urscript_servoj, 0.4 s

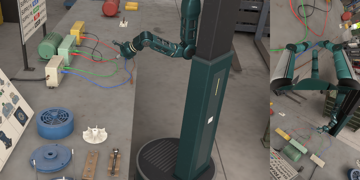R joints -62 -12 128 -29 -76 128, 368 169 88, 77 -36 -53, -16 -90 40, 23, tips 0 -20 153, 17 10 153, -17 10 153. Torso joints 713. Base. Camera -839 1387 815, 58 -65 -49, -72 -69 5
servoj([-1.0866, -0.2110, 2.2283, -0.5052, -1.3228, 2.2361])
rq_move(215)
set_thumb([0.000, -0.020, 0.153])
set_index([0.017, 0.010, 0.153])
set_middle([-0.017, 0.010, 0.153])
set_torso([0.713])
set_base([0.000, 0.000, 0.0000])

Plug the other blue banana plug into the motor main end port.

servoj([-1.0263, -0.2358, 2.1661, -0.5861, -1.3354, 2.3737])
rq_move(216)
set_base([0.000, 0.000, -0.0002])
